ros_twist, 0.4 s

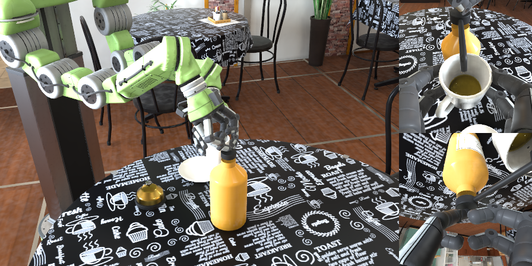R 810 -179 992, 54 1 -84, 0 100 1, 0, tips -1 2 146, 18 12 108, -18 11 108, -18 -11 109. L 735 -101 926, 54 -65 -53, -77 -64 0, 55, tips 18 36 146, 18 -36 146, -18 -36 146, -18 36 146. Camera 1220 -873 1491, -50 71 -50, 83 56 -4

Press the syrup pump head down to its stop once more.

right_twist: {linear: {x: -0.016, y: -0.006, z: 0.121}, angular: {x: 0.00, y: -0.01, z: 0.00}}
right_gripper: {position: 0.000}
right_thumb: {thumb_x: 0.003, thumb_y: -0.003, thumb_z: 0.002}
right_index: {index_x: 0.000, index_y: 0.000, index_z: 0.000}
right_middle: {middle_x: 0.000, middle_y: 0.000, middle_z: 0.000}
right_ring: {ring_x: 0.000, ring_y: 0.000, ring_z: 0.000}
left_twist: {linear: {x: 0.001, y: 0.000, z: -0.001}, angular: {x: 0.00, y: 0.00, z: 0.00}}
left_gripper: {position: 0.041}
left_thumb: {thumb_x: 0.000, thumb_y: 0.000, thumb_z: 0.000}
left_index: {index_x: 0.000, index_y: 0.000, index_z: 0.000}
left_middle: {middle_x: 0.000, middle_y: 0.000, middle_z: 0.000}
left_ring: {ring_x: 0.000, ring_y: 0.000, ring_z: 0.000}
